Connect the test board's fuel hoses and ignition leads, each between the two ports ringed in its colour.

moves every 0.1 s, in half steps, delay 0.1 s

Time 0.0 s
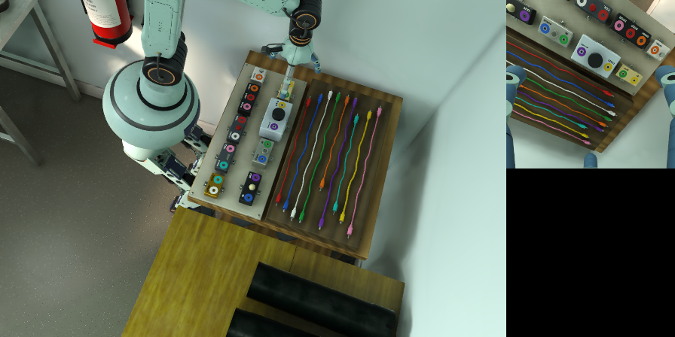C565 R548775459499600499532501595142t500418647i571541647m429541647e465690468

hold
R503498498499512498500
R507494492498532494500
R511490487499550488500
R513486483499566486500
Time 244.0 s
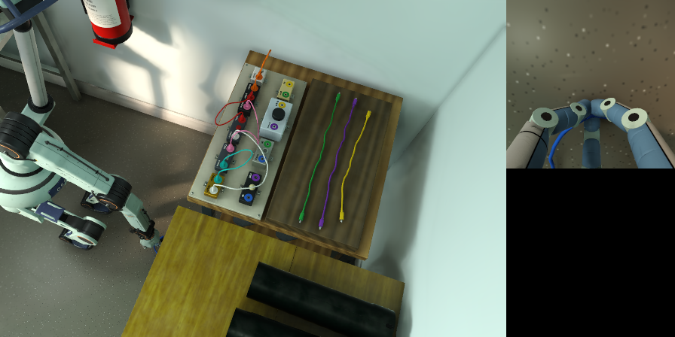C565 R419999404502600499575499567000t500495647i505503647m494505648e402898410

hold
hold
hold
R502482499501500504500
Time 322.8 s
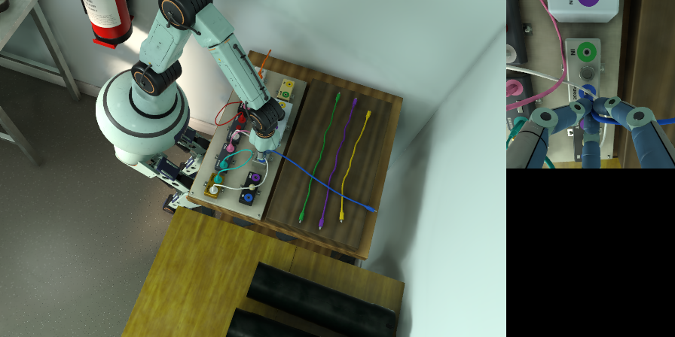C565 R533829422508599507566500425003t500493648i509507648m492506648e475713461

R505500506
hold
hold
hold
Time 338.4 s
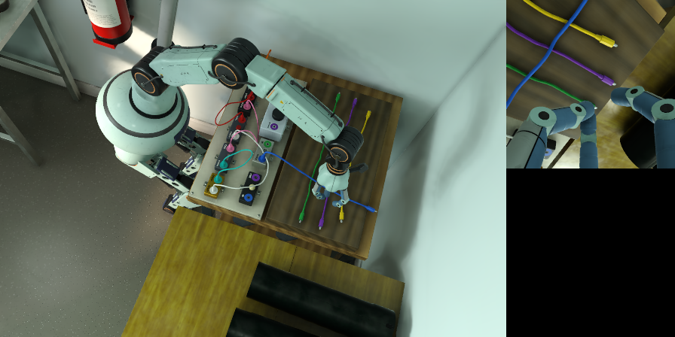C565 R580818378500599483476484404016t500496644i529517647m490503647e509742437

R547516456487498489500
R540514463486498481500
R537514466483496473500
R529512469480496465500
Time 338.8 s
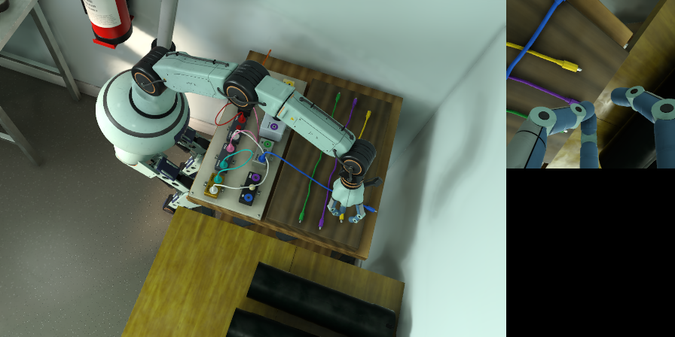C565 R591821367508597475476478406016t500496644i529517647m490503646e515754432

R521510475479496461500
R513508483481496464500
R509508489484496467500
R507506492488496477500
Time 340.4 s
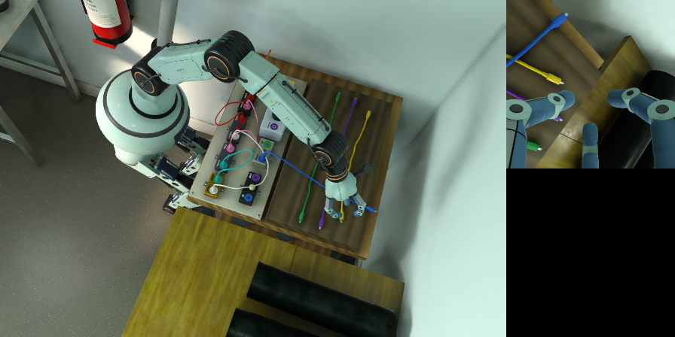C565 R590814370535588468492468406041t500472646i525515647m476513646e502734441

R425494584512464533500
R425500584514462532500
R427502583515464531500
R427502586517464530500
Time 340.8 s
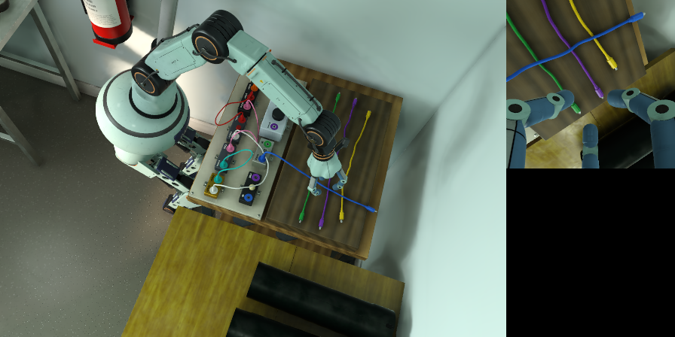C565 R574812388520596481525477406042t500471646i525515647m475514646e494725448

R425508584519464526500
R427516580519466523500
R437530566513476518500
R449542549508486511500
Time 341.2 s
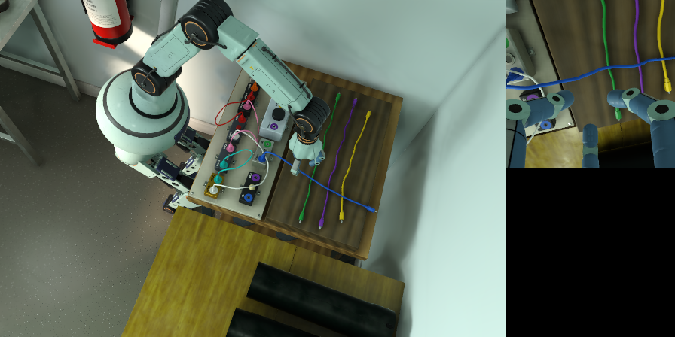C565 R558813406505600496551494414042t500471646i525515647m475514646e488719454

R465540530
R477530517
R487520509
R494512505
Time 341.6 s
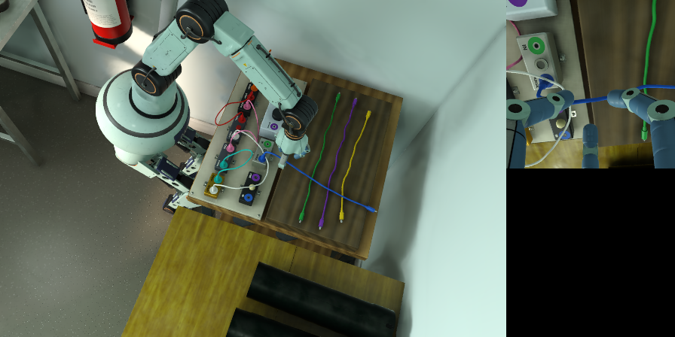C565 R549821414500600500557500418042t500471646i525515647m475514646e485718456

hold
R500502500
hold
R500500500
R500502500
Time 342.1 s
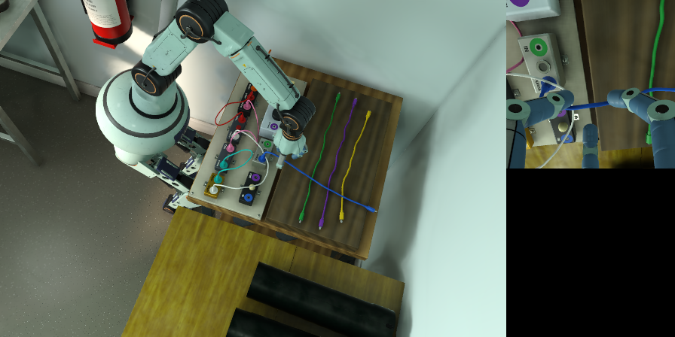C565 R549823415500600500557500418042t500471646i525515647m475514646e485718456

R500508500
R500518500
R499528498
R499534498
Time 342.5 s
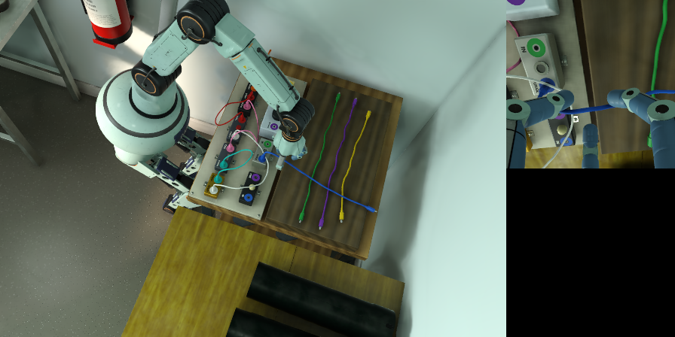C565 R549825415500600500557500418042t500471646i525515647m475514646e486718456

R499536498
R500536500
R500530500
R500524500
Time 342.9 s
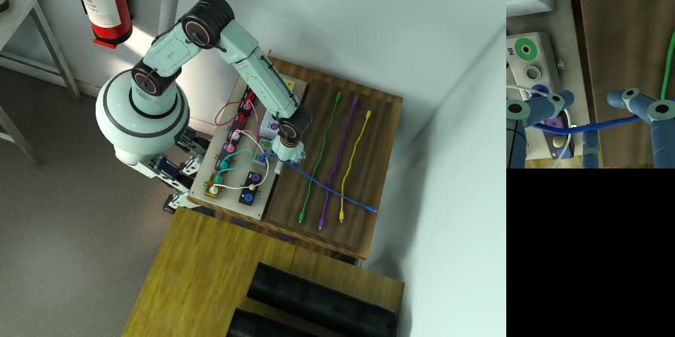C565 R548833414500600500557500418042t500471646i525515647m475514646e489720454

R499516498
R499510498
hold
hold
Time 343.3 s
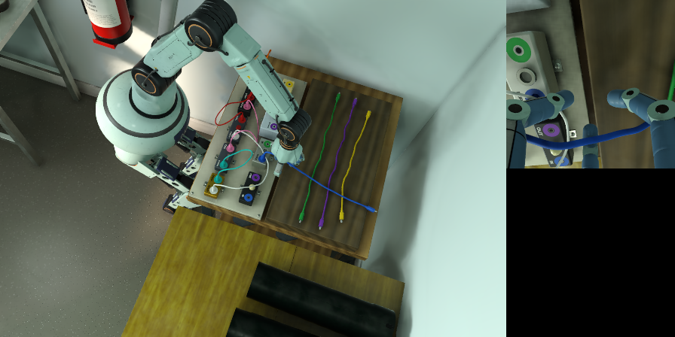C565 R548836414500600500557500418042t500471646i525515647m475514646e490721453

hold
Rt500505502i504502500m504498501
hold
Rt500506501m504498501
Rt500506501m504498501
Rt500507500m505497500
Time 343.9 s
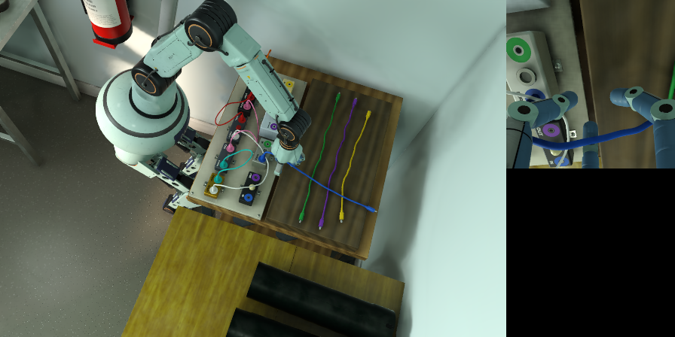C565 R548836414500600500557500418039t500476648i529516647m478513648e490721453

Rt500508499m506497499
Rt500510498m507496499
Rt500510498m506496499
Rt500510497m506496498
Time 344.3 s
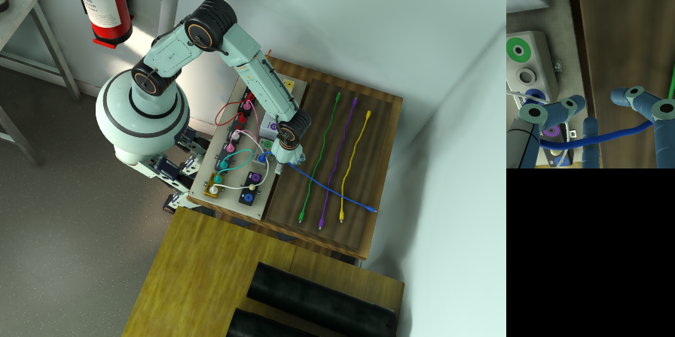C565 R548836414500600500557500418028t500486647i529517647m484509647e490721453

Rt500506498m507496498
Rm507496497
Rm507496498
Rm507496497
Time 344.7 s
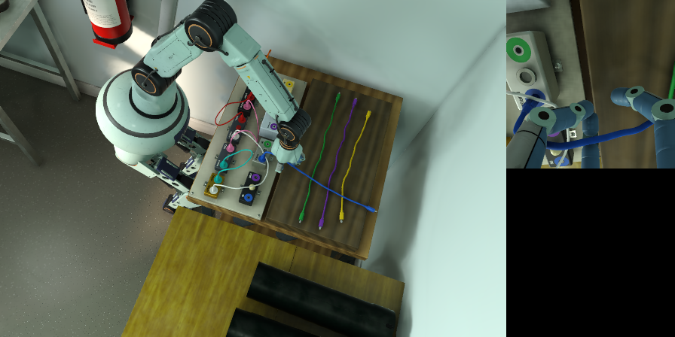C565 R548836414500600500557500418017t500495645i529517647m491505646e490721453

hold
hold
Rm505497497
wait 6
R507488492
R515474484500502500500
R524466475499516498500
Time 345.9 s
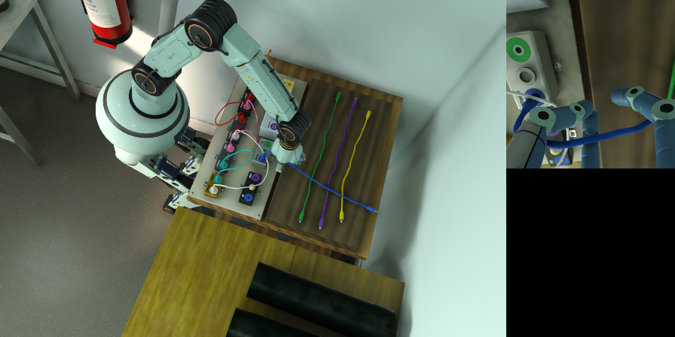C565 R549835414500600500557500418016t500494645i529517647m493504646e490721453

R533466471499530496500
R536470471498538494500
R535476474496542495500
R540478470495544494500
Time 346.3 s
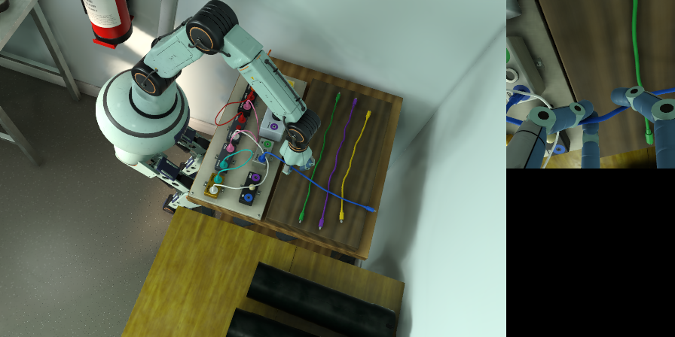C565 R555828408502600499540498408016t500494645i529517647m493504646e491722451

R546482469495540494500
R551488468492530496500
R552492467492522499500
R548494470493516500500
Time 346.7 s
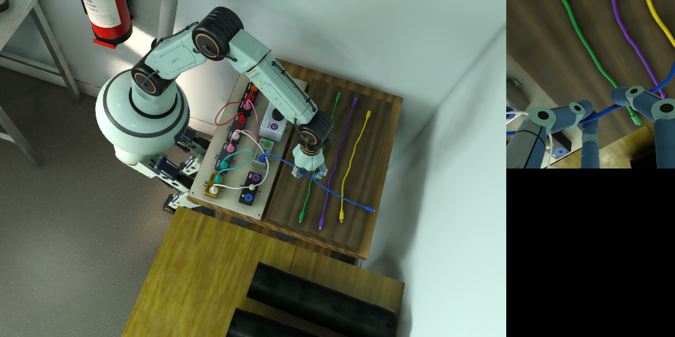C565 R565824401505600494512493401015t500494646i529516647m493503645e496726449

R538496474493510500500
R529498482494508499500
R519498489496506498500
R510498493
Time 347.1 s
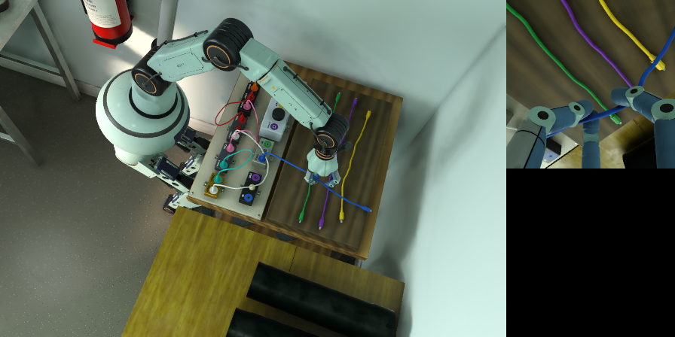C565 R574823395504599489502488401016t500493646i529516647m494504645e502731446

R505500496
hold
hold
hold
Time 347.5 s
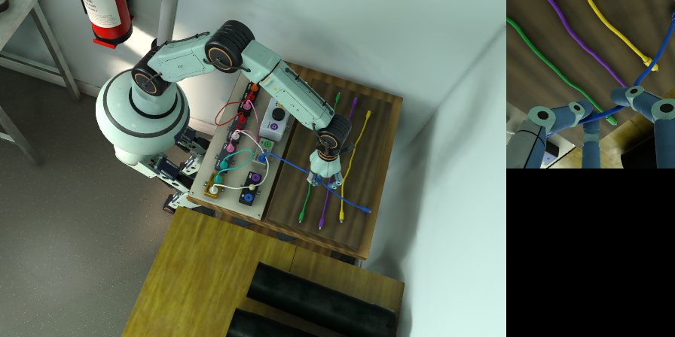C565 R575823394504599488501487401016t500493646i529516647m494504645e503732445

hold
hold
R517498490498502501500
R533494478496504501500
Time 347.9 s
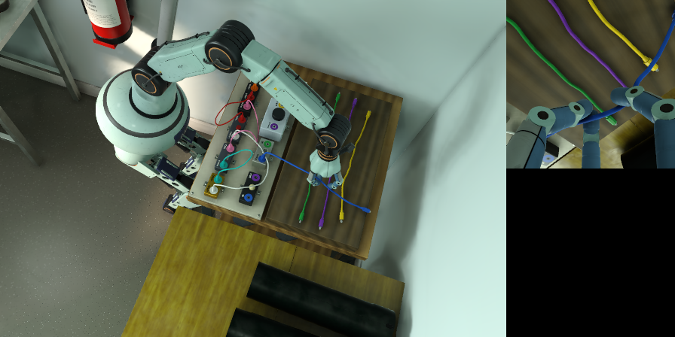C565 R575823394504599487501487401016t500493646i529516647m494504645e503732445

R549494469494506499500
R557492463494508499500
R557492463494508499500
R553494464493506498500
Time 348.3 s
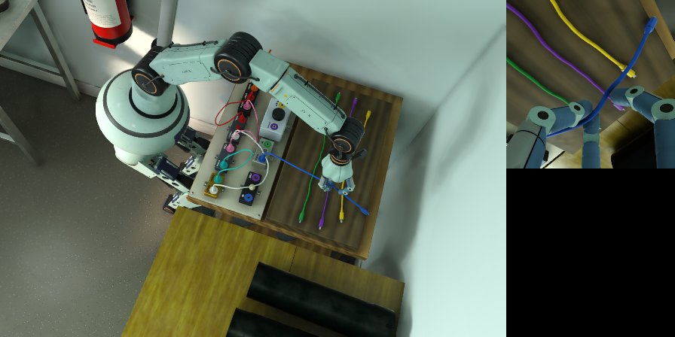C565 R585822388503599484497484401015t500493646i529516647m495504645e510741442

R551498465492502493500
R551504465491500487500
R550508466489498478500
R545510467488498469500
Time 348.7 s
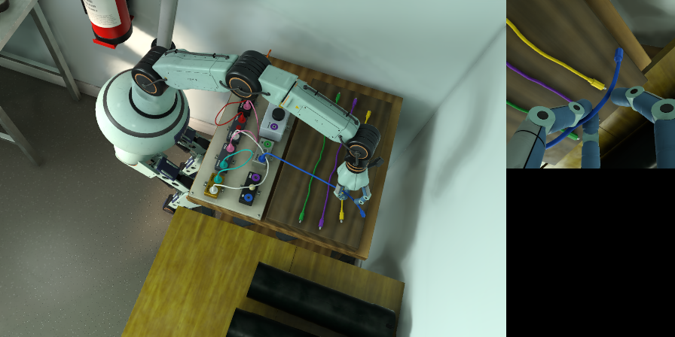C565 R596821381507597479493479402015t500493646i529517647m495503644e517752437

R535508474487496462500
R527510480486496458500
R518508484487496462500
R513506488491496467500
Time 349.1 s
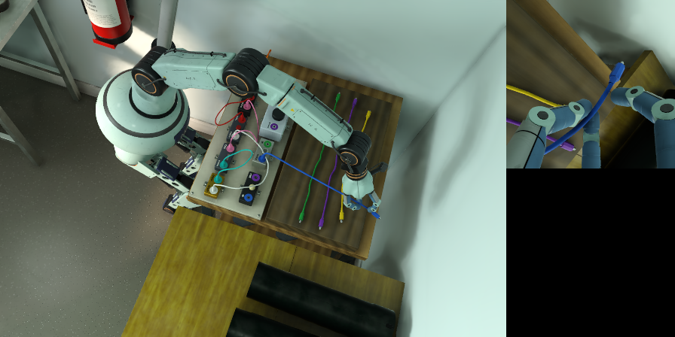C565 R605824375532590471490473404015t500493646i529517647m495503644e513747438

R510506493494498475500
R505502494494498482500
R505502496496498491500
R503500498499500496500
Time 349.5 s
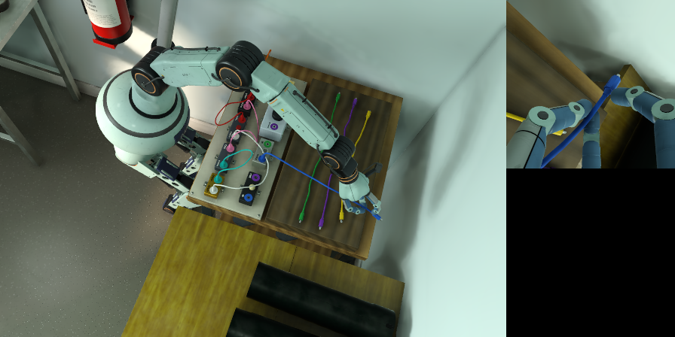C565 R608825373550580467486470406015t500493646i529517647m496504644e510742438

R500502500499500498500
hold
R500500500500500500500
hold
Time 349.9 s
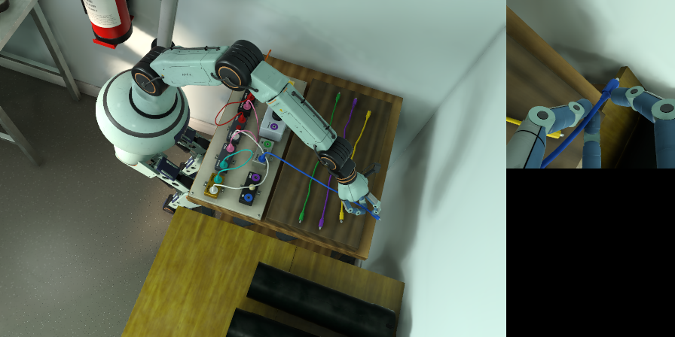C565 R608825372551579466486469406015t500493646i529517647m496504644e509742439

hold
hold
hold
R504500499
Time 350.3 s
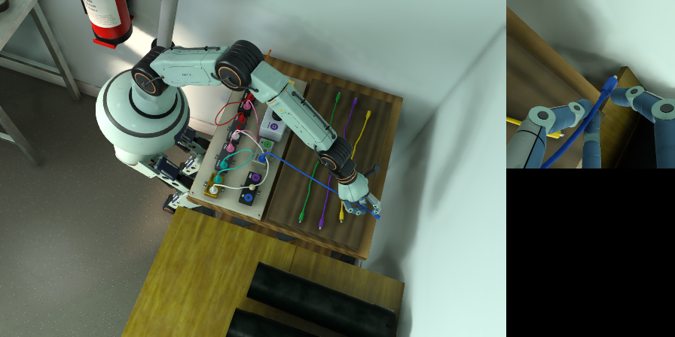C565 R608825372551579466486469406015t500493646i529517647m496504644e509742438

R508500497
R506500495
hold
hold
